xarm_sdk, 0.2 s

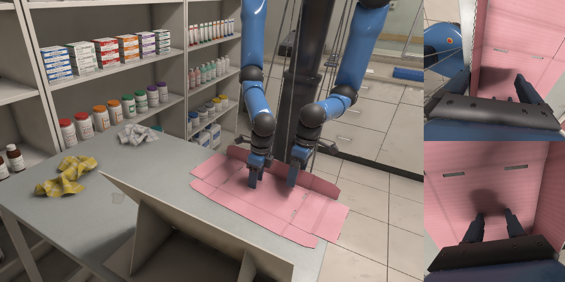R 477 27 835, 0 0 -100, -100 1 0, 47. L 434 153 879, 9 -1 -100, 99 -9 9, 94. Base. Camera 1242 257 1439, -76 -41 -50, -50 87 4
right.set_servo_cartesian([476.7, 27.2, 834.8, -179.8, 0.0, -90.7])
right.set_gripper_position(421)
left.set_servo_cartesian([434.0, 153.0, 878.7, 174.8, 0.0, 84.9])
left.set_gripper_position(850)
base.move(0.0, 0.0, 0.0)

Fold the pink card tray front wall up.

right.set_servo_cartesian([474.8, 26.4, 824.6, -179.8, -0.1, -90.3])
right.set_gripper_position(425)
left.set_servo_cartesian([444.9, 154.6, 876.6, 179.7, 0.0, 84.8])
base.move(0.1, 0.0, 0.0)
